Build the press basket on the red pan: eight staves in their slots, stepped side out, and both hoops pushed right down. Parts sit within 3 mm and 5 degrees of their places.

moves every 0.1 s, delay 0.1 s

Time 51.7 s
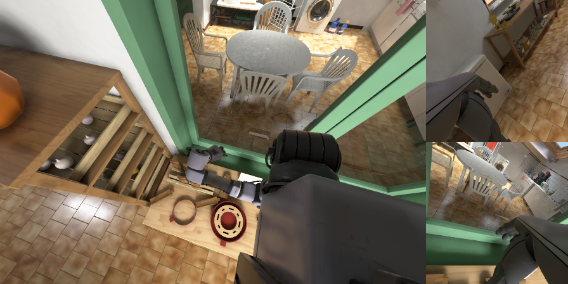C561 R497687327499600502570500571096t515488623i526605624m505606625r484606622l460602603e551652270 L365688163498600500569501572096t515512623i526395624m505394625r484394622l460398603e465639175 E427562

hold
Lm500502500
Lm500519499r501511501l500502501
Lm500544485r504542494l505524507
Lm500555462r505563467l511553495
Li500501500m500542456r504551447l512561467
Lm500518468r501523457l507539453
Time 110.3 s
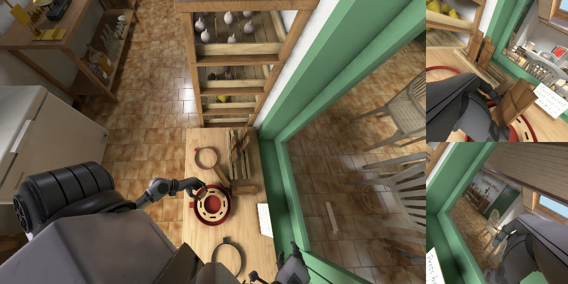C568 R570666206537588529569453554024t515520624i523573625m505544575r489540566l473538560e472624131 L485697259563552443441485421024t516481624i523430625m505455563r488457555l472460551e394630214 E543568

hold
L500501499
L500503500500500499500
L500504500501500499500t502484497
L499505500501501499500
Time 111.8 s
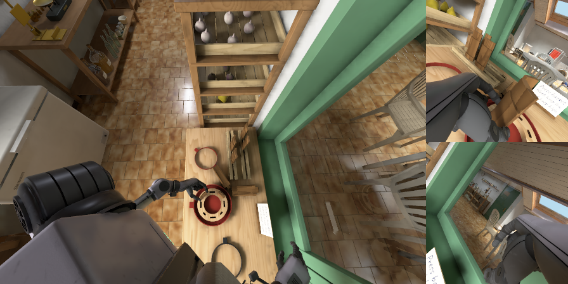C568 R570666206537588529569453554024t515520624i523573625m505544575r489540566l473538560e472624131 L485703259564551442439487422024t515481624i523430625m505455563r488457555l472460551e394632217 E543568

L500502500
L500503500
L500505500
L500505500
L500505500
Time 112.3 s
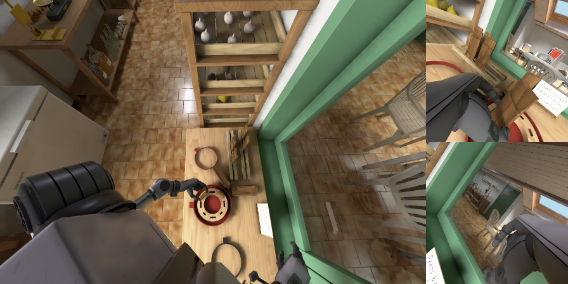C568 R570666206537588529569453554024t515520624i523573625m505544575r489540566l473538560e472624131 L485705259564551442439487422024t515481624i523430625m505455563r488457555l472460551e395632217 E543568

L500505500
L500505500
L500505500
hold
L499499500
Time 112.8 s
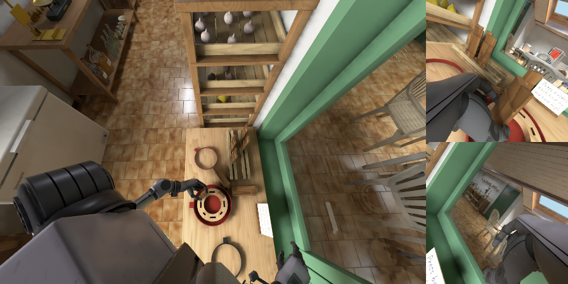C568 R570666206537588529569453554024t515520624i523573625m505544575r489540566l473538560e472624131 L486707259564551442439488422021t516479624i522432625m505455563r488457555l472460551e395633218 E543568

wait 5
Lt500491499i499508498
Lt500499500i500501500
Lt500501500i500499500
hold
Lt500501500i500499500
hold
Lt500504500i500496500
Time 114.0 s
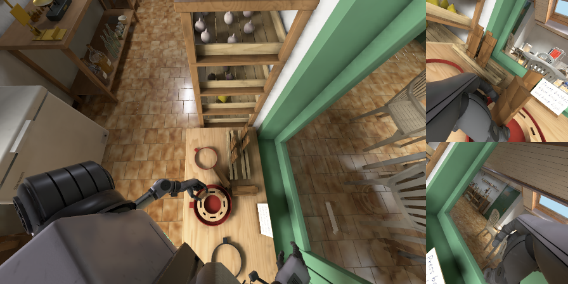C568 R570666206537588529569453554024t515520624i523573625m505544575r489540566l473538560e472624131 L486707259564551442439487422024t515481624i523430625m505455563r488457555l472460551e395633218 E543568

Lt500507500i501491500m500501505r500502504l500502503
Lt500510500i501488500m500502507r500503506l500501504
Lt500510500i501488500m500502508r500502508l500501505
Lt500506500m500500506l500501505
Lm500499504r500500504l500501504
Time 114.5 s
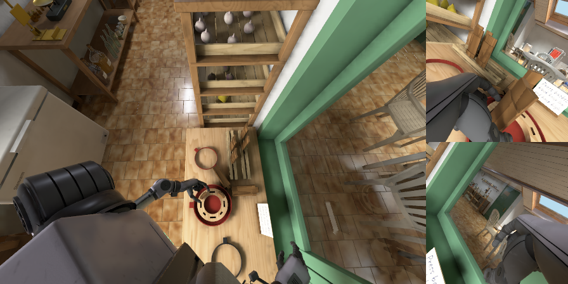C568 R570666206537588529569453554024t515520624i523573625m505544575r489540566l473538560e472624131 L485707259564551442439487422041t515492624i524416626m505457571r489460562l473461555e395633218 E543568

Lr500500503l500501503
hold
L500499501m500500501
L498498502l500500501
L495495504
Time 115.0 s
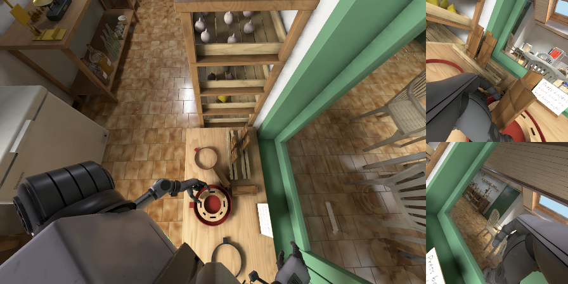C568 R570666206537588529569453554024t515520624i523573625m505544575r489540566l473538560e472624131 L485706259564551442439487422044t515494624i524414625m505456574r489460566l473462559e395633218 E543568

L491490507
L488485511501500500500
L486482515
L485481520504500502500
L488479528510498505500
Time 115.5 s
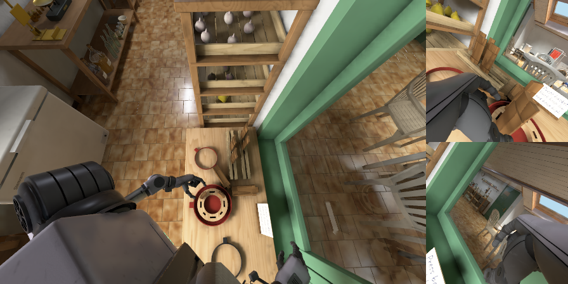C568 R570666206537588529569453554024t515520624i523573625m505544575r489540566l473538560e472624131 L480699265563553443439488422044t515494624i524414625m505456574r489460566l473462560e387629223 E543568

L492477534517496508500
L497473541524495511500
L500470546528494513500
L502468548531493514500
L503468547531493515500
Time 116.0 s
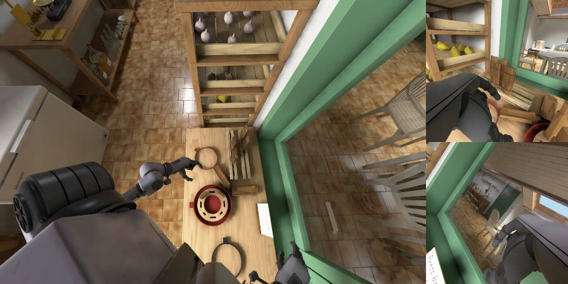C568 R570666206537588529569453554024t515520624i523573625m505544575r489540566l473538560e472624131 L476686288554580475445511417044t515494624i524414625m505456574r489460566l473462560e383626223 E543568

L502469546531493514500
L501469544530493513500
L500471540528494513500
L500477531523495511500
L499485520515497507500
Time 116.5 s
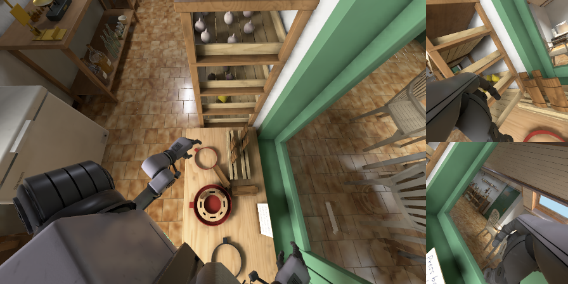C568 R570666206537588529569453554024t515520624i523573625m505544575r489540566l473538560e472624131 L476669313533590528448542425044t515494624i524414625m505456574r489460566l473462560e401635216 E543568

L499492510507498503500
L499497504503499501500
L500500501
hold
L500500500
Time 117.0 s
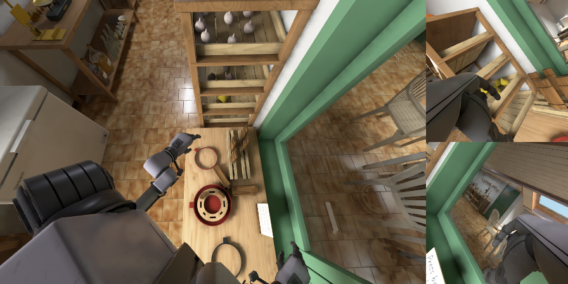C568 R570666206537588529569453554024t515520624i523573625m505544575r489540566l473538560e472624131 L476666318528588538448547429044t515494624i524414625m505456574r489460566l473462560e404637216 E543568

B500502501
B497509505
B494520512
B490532519
B487543524
B485551528
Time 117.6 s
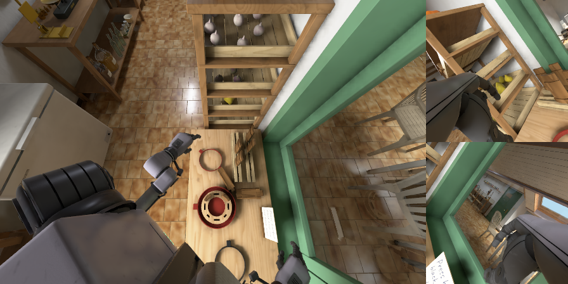C568 R569665208537588530568453556024t515520624i523573625m505544575r489540566l473538560e473622130 L473665317527588538449547428044t515494624i524414625m505456574r489460566l473462560e403635214 E543568

B482557532
B481559534
B481560535
B481559534
B482555532
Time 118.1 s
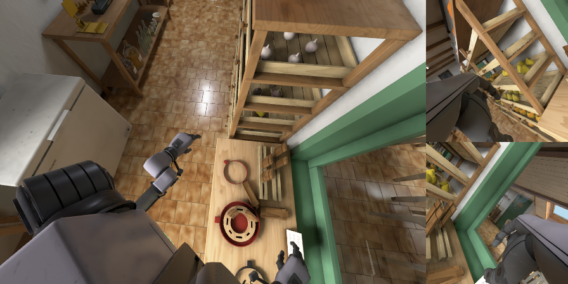C568 R572661212536588530568453557024t515520624i523573625m505544575r489540566l473538560e477619133 L475661320527588539450547427044t515494624i524414625m505456574r489460566l473462560e406632216 E543568

B485547528
B488539523
B492529517
B495518510
B498507504
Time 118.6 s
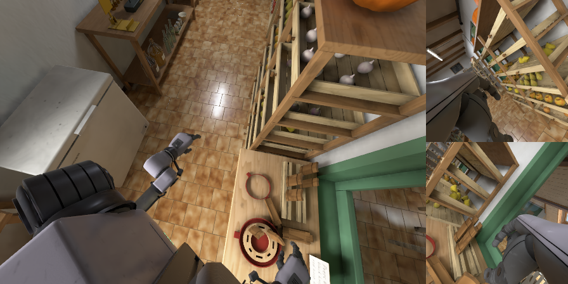C569 R570668205537588530568453556024t515520624i523573625m505544575r489540566l473538560e474626127 L473668314527588538449547428044t515494624i524414625m505456574r489460566l473462560e404639211 E543568

hold
hold
hold
hold
R501500500t500499500
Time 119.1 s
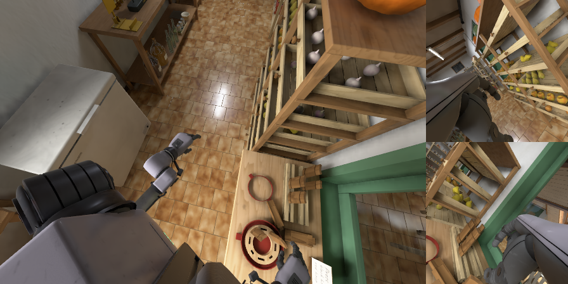C568 R574666209537588529569453555024t515520624i523573625m505544575r489540566l473538560e477624133 L479666320528588538448547428044t515494624i524414625m505456574r489460566l473462560e408637217 E543568

R505501500500499501500t500496500i500504500
R511502499499497503500
R522506497498495505500
R532510497497494507500
R540516496496492508500
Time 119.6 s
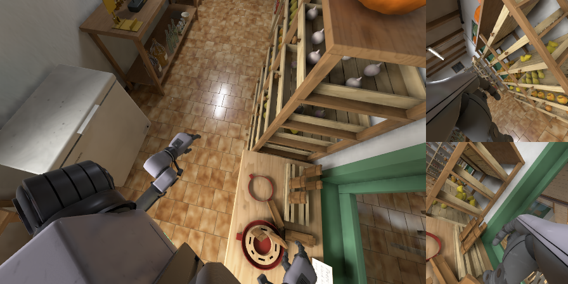C568 R580669208530591529568458560029t515516624i523577625m505544575r489540566l473538560e493624121 L479666320528588538448547428044t515494624i524414625m505456574r489460566l473462560e408637217 E543568

R544522496495490509500
R548525496494490510500
R547526496493491510500
R543527497493491509500
R542528496493490509500
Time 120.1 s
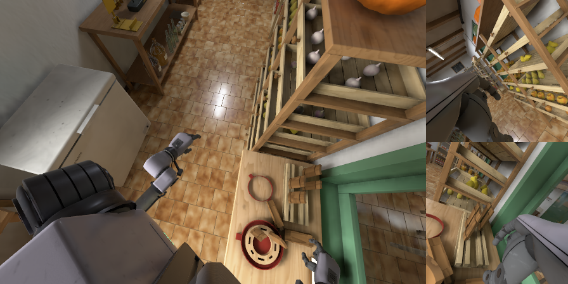C568 R604682206508597523562477575030t515516624i523577625m505544575r489540566l473538560e541616110 L479666320528588538448547428044t515494624i524414625m505456574r489460566l473462560e408637217 E543568

R541528497493491509500
R542530497492491509500
R543534497492490509500
R544537497492489509500
R539535499492489508500
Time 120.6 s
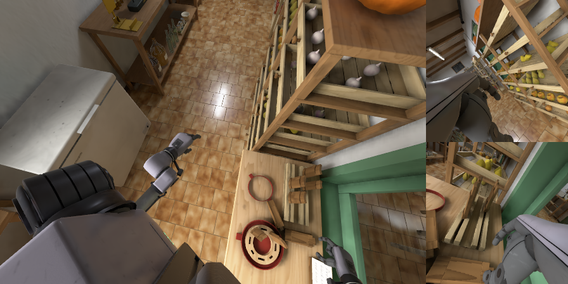C568 R627699203488599509550498587030t515516624i523577625m505544575r489540566l473538560e560624127 L479666320527588538449547428044t515494624i524414625m505456574r489460566l473462560e409637217 E543568

R530530500493491507500
R518520500495494504500
R509511499496497501500
hold
R501502499499500500500
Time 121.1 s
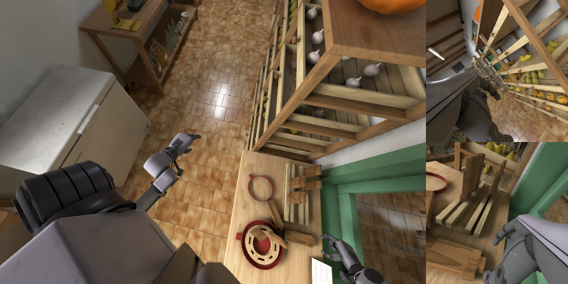C568 R638711202478598499538510592030t515516624i523577625m505544575r489540566l473538560e571633153 L479666320528588538449547428044t515494624i524414625m505456574r489460566l473462560e409637217 E543568

R500501499
R500500500
R500501500
R499503500
R499507500
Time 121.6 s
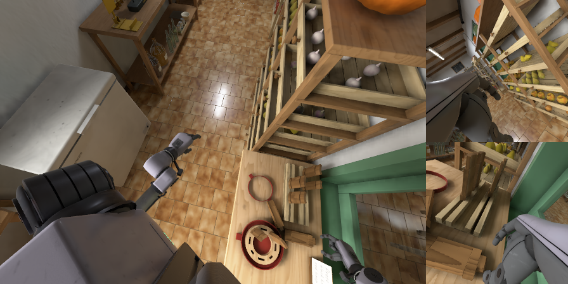C568 R638712202478598498538510592030t515516624i523577625m505544575r489540566l473538560e571633154 L479666320528588538448547428044t515494624i524414625m505456574r489460566l473462560e408637217 E543568

R498514500499500500500
R497518501t500503500i500497500
R497519500t500504500
R498518500t500512498i499490498m500500498r500500498l500500498
R499515500t500501500i500499500m500500499r500500501l500499500
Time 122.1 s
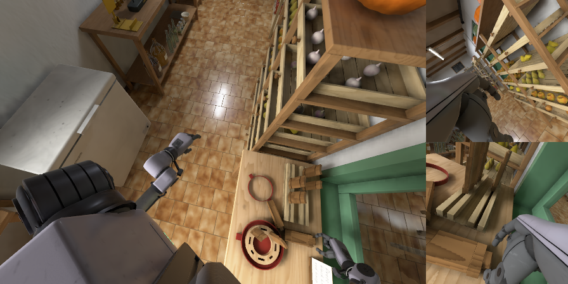C568 R637720202478597497538511592025t515519624i523575625m505544575r489540566l473538560e571635159 L479666320528588538448547428044t515494624i524414625m505456574r489460566l473462560e408637217 E543568

R499512500m500500501r500500501
R499510500m500500501r500500501l500500501
R500507499
R500504500
R500502500
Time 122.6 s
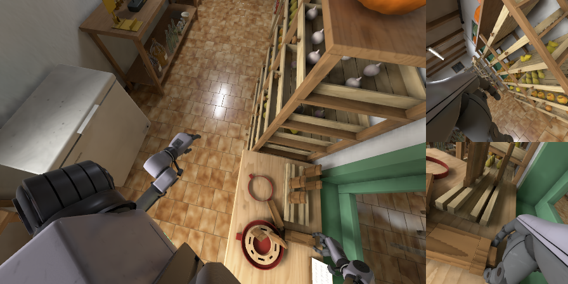C568 R637725202478598497538511592025t515519624i523574625m505544574r489540566l473538560e572636164 L479666320528588538448547428044t515494624i524414625m505456574r489460566l473462560e408637217 E543568

R500501500
hold
hold
R500499500t500504500i500498500
R500497500500499500500t500506500i500496500
Rt500506500i500496500
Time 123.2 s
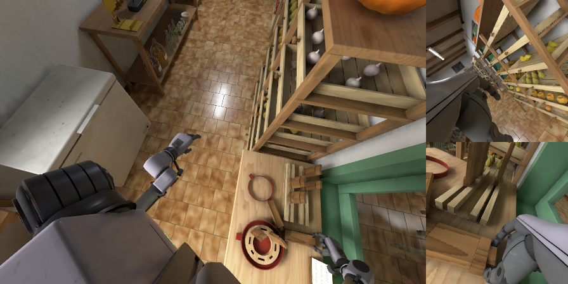C568 R637725202478598497538511592023t515521624i523573625m505544574r489540566l473538560e572636165 L479666320528588538448547428044t515494624i524414625m505456574r489460566l473462560e408637217 E543568

Rt500505500i500496500
Rt500504500i500496500
Rt500501500i500501500
Rt500503499i500497499m500500499r500500499
Rt500508498i499492498m500500497r500500497l500500498
Rt501511497i499488497
R500499500m500500497r500500497l500500497
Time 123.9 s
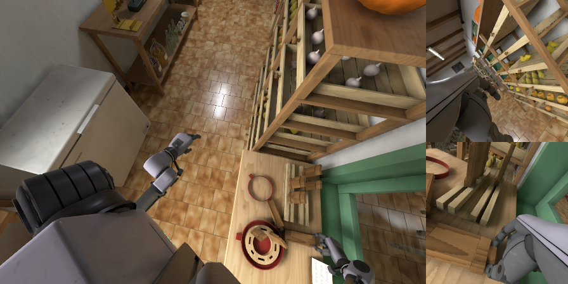C568 R637725202478598497537511592015t515527624i522569625m505544572r489540564l473538559e572636164 L479666320528588538448547428044t515494624i524414625m505456574r489460566l473462560e408637217 E543568

R500497500m500500497r500500497
R499494500t502510498m500500497l500500498
R498487500m500500497r500500497l500500498
R497479500501500500500m500500497r500500497l500500498
R493471500503500501500
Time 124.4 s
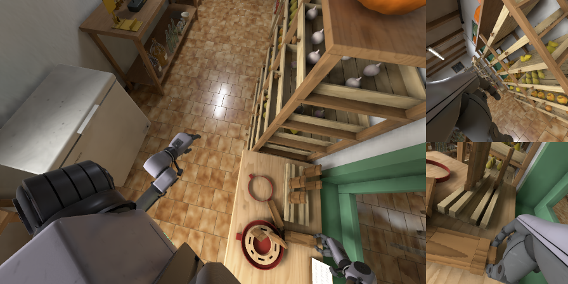C568 R636721202478598497537511592014t515527624i522569625m505544568r489540560l473538555e571636161 L479666320528588538448547428044t515494624i524414625m505456574r489460566l473462560e408637217 E543568

R488464502505500501500m500500497r500501497l500501498
R481459503505500501500
R475458504505500500500m500500497l500501498
R469460506504500500500m500501498r500501499l500501498
R464461508502500500500
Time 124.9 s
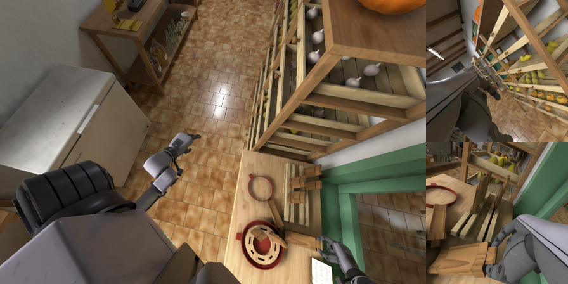C568 R627700204479598504537504593014t515527624i522569625m505544564r488541557l473539552e566629139 L479666320528588538448547428044t515494624i524414625m505456574r489460566l473462560e408637217 E543568

R462464509501498499500
R464468508501495499500
R474474505501487500500
R486481502500479501500
R498488498500471501500
